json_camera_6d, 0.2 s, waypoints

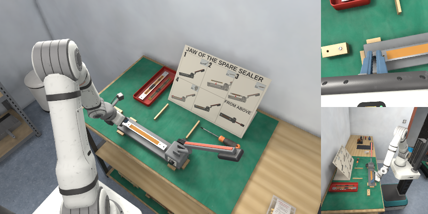R -169 59 1122, 37 25 90, 74 51 -45, 7. Base. Camera 978, -3 -62 -78
{"arm": {"position": [-0.169, 0.059, 1.122], "rotation": [0.566, -0.825, -0.002, 0.738, 0.507, -0.446], "gripper": 0.007}, "base": [0.000, 0.000, 0.000]}

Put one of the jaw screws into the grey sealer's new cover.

{"arm": {"position": [-0.170, 0.061, 1.124], "rotation": [0.565, -0.825, -0.004, 0.738, 0.508, -0.445], "gripper": 0.005}, "base": [0.000, 0.000, 0.000]}
